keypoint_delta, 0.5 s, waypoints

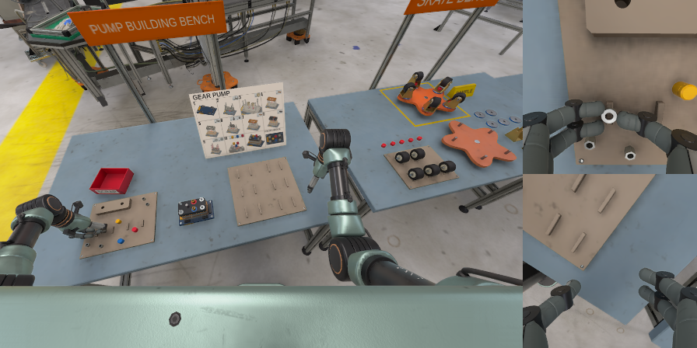R 214 655 399, 0 100 0, 58 0 81, 69, tips 0 -44 146, 12 43 147, -12 43 146. L -649 770 232, 0 100 0, 98 0 19, 12, tips 0 16 130, 12 -14 131, -12 -13 131. Base. Head 0 56. Camera 777, 0 83 55, 100 0 0

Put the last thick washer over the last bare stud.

R500500500t500500500i500500500m500500500 L500500500494500499506500501t500500499i500508499m500503499 B500500500 E501500
